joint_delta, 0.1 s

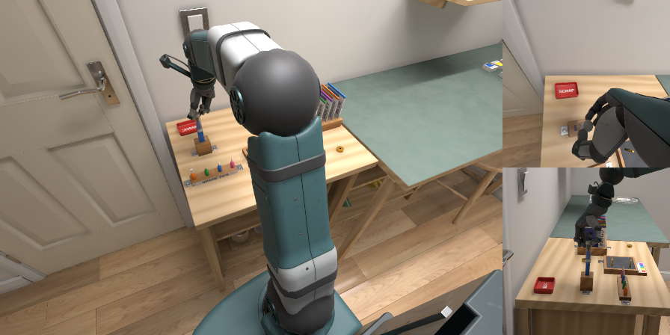R joints 8 18 91 54 48, 608 -42 961, -9 46 -88, 60 -68 -42, 11, tips 17 28 107, 18 64 108, 6 44 74. Torso joints 474. Camera 7 132 1424, 56 -35 -75, -53 -85 0

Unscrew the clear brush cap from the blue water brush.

R500500500500500489t501512494i503488493m500500497
